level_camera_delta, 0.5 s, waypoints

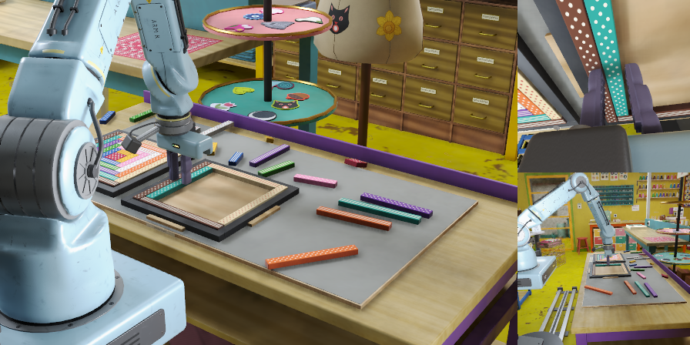R -159 597 1323, 0 100 0, 80 0 -61, 20. Base. Camera 1352, 0 41 91, 100 1 0

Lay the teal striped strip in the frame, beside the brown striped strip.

R501485500500500500506
